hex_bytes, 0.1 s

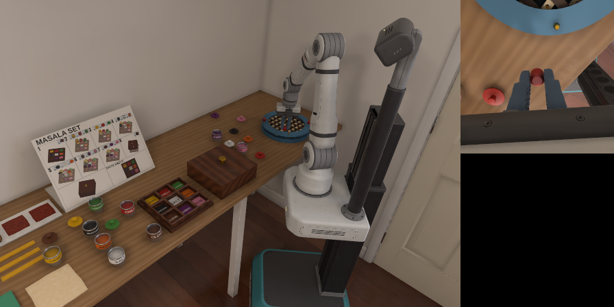R 313 879 1478, -2 100 -1, 100 1 -5, 17. Base. Camera 1859, 3 58 81, 100 -5 0

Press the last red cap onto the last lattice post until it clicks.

89686786F800800800FFF800800800
